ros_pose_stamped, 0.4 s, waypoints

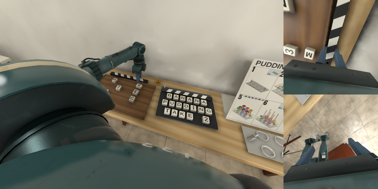R 306 -301 246, 0 1 -100, 0 -100 -1, 110. L 498 493 24, -1 0 -100, 91 41 -1, 25. Base. Head 45 47. Camera 85 55 509, 48 48 -73, 70 -71 0
right_pose: {position: {x: 0.3062, y: -0.3007, z: 0.2459}, orientation: {x: -1.000, y: 0.000, z: -0.001, w: 0.003}}
right_gripper: {position: 0.1100}
left_pose: {position: {x: 0.4979, y: 0.4934, z: 0.0238}, orientation: {x: -0.544, y: -0.839, z: 0.002, w: 0.006}}
left_gripper: {position: 0.0252}
base: {forward: 0.0000, left: 0.0000, turn_left: 0.000}
head: {pan: 0.782, tilt: 0.826}

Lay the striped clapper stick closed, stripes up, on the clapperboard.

right_pose: {position: {x: 0.3068, y: -0.3003, z: 0.2460}, orientation: {x: -1.000, y: 0.000, z: -0.001, w: 0.003}}
left_pose: {position: {x: 0.4593, y: 0.4568, z: 0.0785}, orientation: {x: -0.565, y: -0.825, z: 0.001, w: 0.010}}
left_gripper: {position: 0.0151}
base: {forward: -0.0001, left: 0.0000, turn_left: 0.000}
